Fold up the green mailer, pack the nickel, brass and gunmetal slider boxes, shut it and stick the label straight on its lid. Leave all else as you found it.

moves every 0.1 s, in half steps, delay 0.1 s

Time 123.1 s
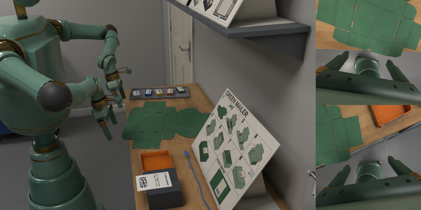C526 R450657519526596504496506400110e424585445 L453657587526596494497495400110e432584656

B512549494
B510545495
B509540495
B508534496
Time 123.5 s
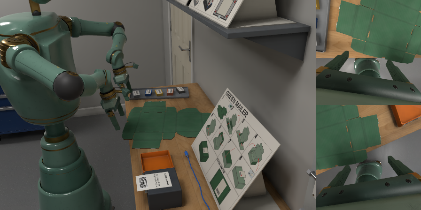C526 R456657540526596504495505400110e429585469 L459657608525596494495495400110e441584680

B507528497
B506523497
B504517498
B502510499
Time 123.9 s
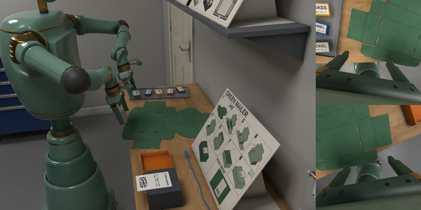C526 R459657549526596504494505400110e431585479 L463657617525597493494495400110e445584689

hold
R497500496500500500500
hold
hold
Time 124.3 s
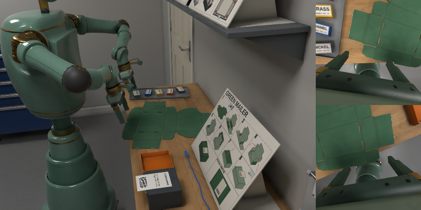C526 R459657550526596504494505400110e431585480 L463657617525596494494495400110e445584690

R500498502
hold
hold
hold
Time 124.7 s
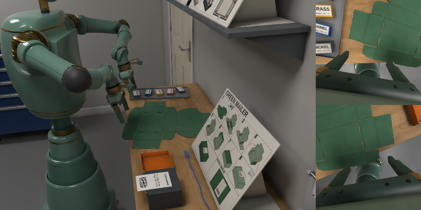C526 R459657550526596504494505400110e431585480 L463657617525596493494495400110e445584690

hold
R501514496501500494489 L502514500499500494489
R504530489500502486467 L506530499498500486467
R507546484500504478500 L512548498496500478500
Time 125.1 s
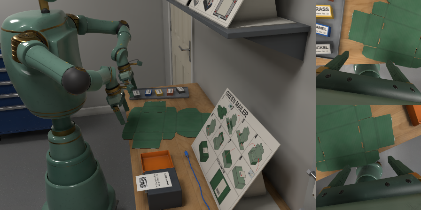C526 R459660549531595503493506400110e430587479 L464660617530595493494495400080e445587690

R509558482501504471460 L514562498495500472476
R507564481501502469460 L514566498495500470500
R507562481499502472460 L514564498493500473497
R504554487501502480500 L508554499495500481500
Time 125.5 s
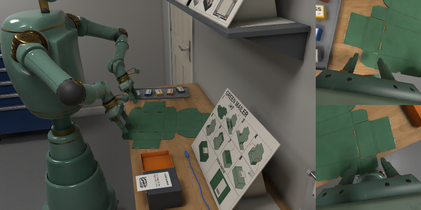C526 R461673544549587502492507401052e424598477 L467674617548587490493493401053e440599689

R501544494 L502544500498502488500
R500532498501500496500 L500532500
R500522498 L500522500
L500510500
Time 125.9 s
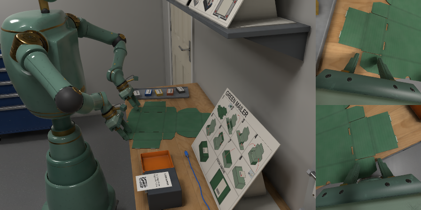C526 R462681544553585503492508401053e422602478 L468681617552585489492492401053e439603688

R500504500
R500504500
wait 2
R502502510 L498502490
R503500518 L497500482
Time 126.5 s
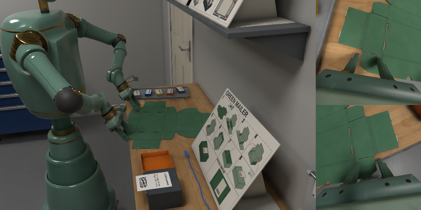C526 R462681544554584503492509401052e422603478 L468681617553584489491493401053e439604688

R502500514498500500500
R501498506 L501498492
R501492504 L501492494496500501500
R501484504504500499500 L501484494
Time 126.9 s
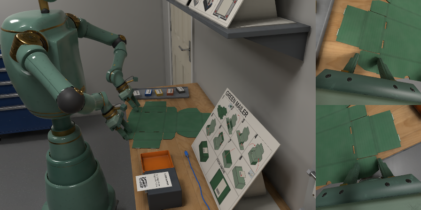C526 R462681546554584502492507401054e423604480 L468681615552585490492493401055e439604687

R501476508508500499500 L499474492492500501500
R500470510510500500500 L496470490490500500500
R500466514510500500500 L498466486488500500500
R501466516510500500500 L499466482488500502500
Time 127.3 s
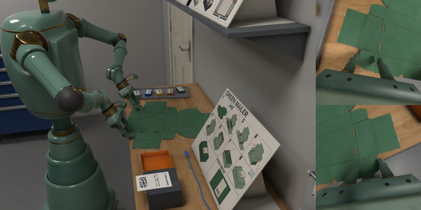C526 R462677546554584505491511401054e422602478 L468677615552584487492489401055e439603688

R501470520510498498500 L499468480490500502500
R502474522508498499500 L499474480492502501500
R502480512 L498480490
R499488496 L501488504
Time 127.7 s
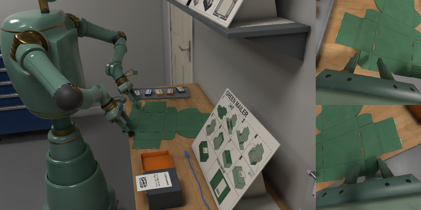C526 R462670549554584510492517402053e423599477 L467670611552584482492483402054e440600690

R498510478506500499500 L501510520494500499500
R496532468508500501500 L501534530492500499500
R496546476506500499500 L500548524
R497546492 L500546510498500500500
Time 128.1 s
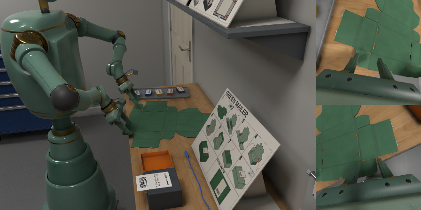C526 R462672545554583512492520402053e419599473 L468673615552583479492480402053e437600694

R499530506502500500500e504512511 L499528494498500500500
R500508514504500499500 L497508484496500501500
R500488514508500499500 L497490484492500501500
R500478514508500501500 L498478486492500501500
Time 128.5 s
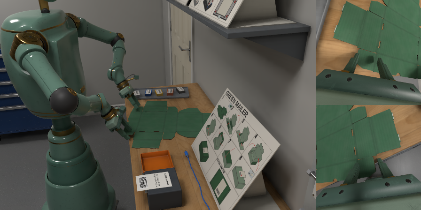C526 R462679546555583514492522403053e419601475 L468679615551583477492478403054e436603693

R502474514506500501500 L498474486492500499500
R503476518504500499500 L499476484e510490496
R501478520498500500500 L499478482504500499500
R502482522490500500500 L498482478512500500500
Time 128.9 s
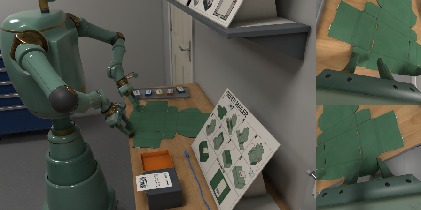C526 R462673550555582518492526404053e420600475 L467674611551581473492473404053e437601692

R502488524482500501500 L498488476516500499500
R502492526478500502500 L498492474520500499500
R502496526476500502500 L498496474524500498500
R500500522478500502472 L498500476524500498471
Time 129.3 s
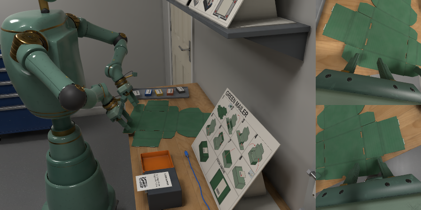C526 R463671554554584509492516402053e426601482 L467672607552584482492484402053e442602685

R495506509480500501500 L494506491520500499500
R489512496484500501462 L491512506514500498477
R490508488 L493508516508500499500
R495500485 L497500517
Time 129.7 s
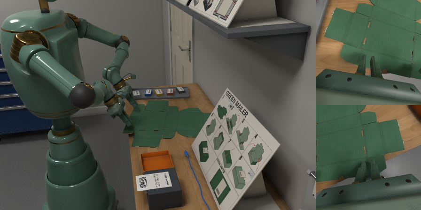C526 R462673556553585496492500400013e430604489 L466673605553585495492499400013e445605676

L500498510
R499498496
hold
R500500500500500500487 L500498500500500500487
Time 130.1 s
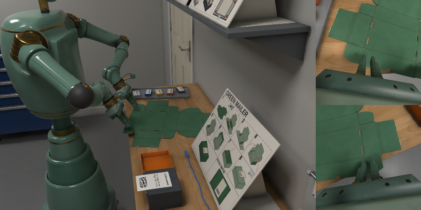C526 R462673554553585496492500400013e430604488 L466673607553585496492500400013e444604677

R500500500
hold
hold
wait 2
R498498500500500500528 L498500500500500500528
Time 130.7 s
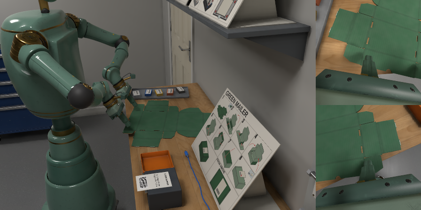C526 R462673554553585496492500400000e430604488 L466673607553585496492500400000e444604677

hold
R500500500
hold
R500494500500500500510 L500492500500500500510
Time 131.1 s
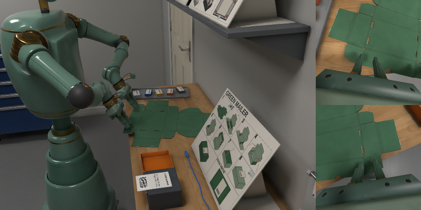C526 R462673554553585496492500400028e430604488 L466673607553585496492500400028e444604677

R500480500 L500480500
R501466496501500504513 L503468504501500504513
R501456492502500510500 L504456510499500508500
R505456485503500516500 L507454515499500516500
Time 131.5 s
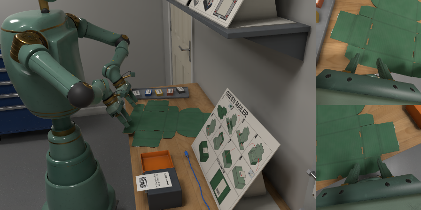C526 R462669554552585496492500400051e430602487 L466669607552585496492500400051e445602678

R508460478506500521500 L512460520498500523500
R510466476507500527500 L514466524499500527500
R510468476507500527500 L514470522499500529500
R508474478506500523500 L513474518498500525500
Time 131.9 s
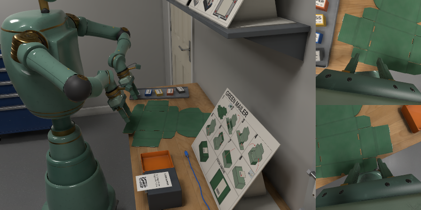C526 R464659549536593500492503400051e430590480 L468660611536593494492497400051e446591685

R505482485505500515500 L508482513497500517500
R503488491504500510500 L504488510497500509500
hold
hold
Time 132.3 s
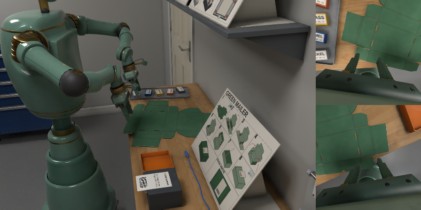C526 R465656546526596503492506400051e429587477 L470656614526596492492494400051e446587688

hold
R496514501499502494500 L501514504499500494500
R494532503500502486500 L502532512498502486500
R492550503498504478500 L503552520496502478500
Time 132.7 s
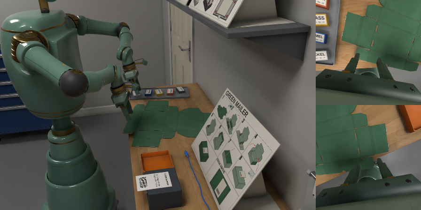C526 R465657546528596503491505401051e429588478 L470658614527596492492494400051e445588688

R490564504499506472500 L504564524495502472500
R489568504499506470500 L504568524495502470500
R489566504499506472500 L502564522493504473500
R492556503501504480500 L501556516495502481500
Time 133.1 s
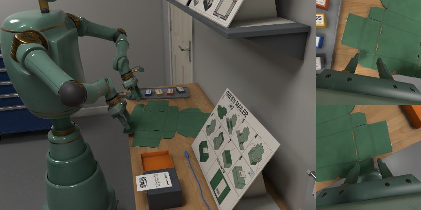C526 R463670547545589500488506401051e425599479 L471670619544589489489493401051e438598693

R496544503500502488500e492528512 L499546508498502490500
R498532502 L498532502
R500522500 L500522500500500498500
R498512500502500500503
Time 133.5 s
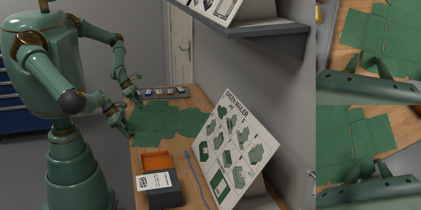C526 R462680548554584499487507401051e423606482 L471681621551585487487492401051e434604694

R498504500500500500503
L498504500498500502503
R498504500
hold
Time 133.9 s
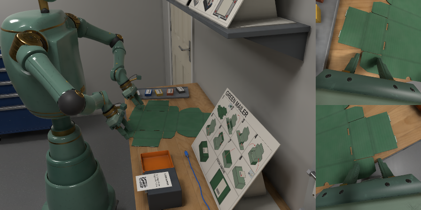C526 R462681547554584499487508401053e423607482 L471681621552584486487492401054e434605693

hold
hold
R500502512 L499502494
R502500522 L500500486
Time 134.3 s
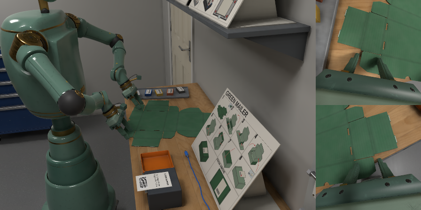C526 R462681548554584499487508401053e423607482 L471681621552584486487492401054e434605693

R503500518 L500500486500500500500
L501498492
R502494502502500500500 L499492494498500500500
R500484502504500499500 L499484496496500501500
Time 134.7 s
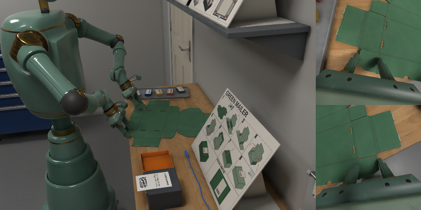C526 R463680550554584499487508401054e424608484 L471681619552584487487493401055e435605692

R501476504506500499500 L499476494492500501497
R501472506508500501500 L499470492490500502500
R502468512510500500500 L498468490490500502500
R502466514510500498500 L498468488490500502500
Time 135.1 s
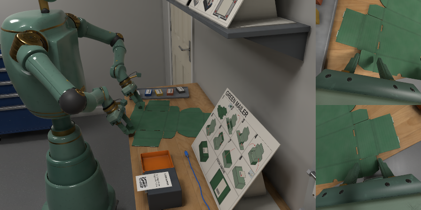C526 R463675551554584504487513402054e424605482 L471675618551584482487487402052e434603694

R503470516508500499500 L497470484492500501500
R501474516 L497474484494500501500
R501480506502500500500 L499480494
R499488492502500500500 L501488508
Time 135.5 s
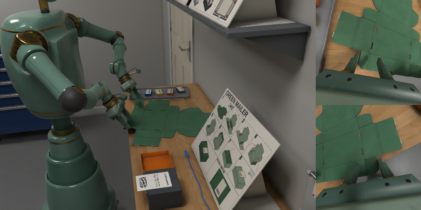C526 R463669554554584507487517402054e424603481 L471670615550584478488482402052e435601695

R496510476506500499500 L502510524496500499500
R495534468508500499500 L504534532494500499500
R496548476 L502548522494500501500
R497548492 L499546508e495512497
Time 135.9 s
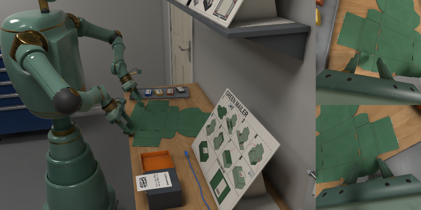C526 R462675549555583510487521403054e420604477 L472675620550583476488479403052e431602699

R501528506502500500500 L499528494498500500500
R500508514504500499500 L498508486496500501500
R500490514508500499500 L495490485494500501500
R500478512508500499500 L496478487492500501500
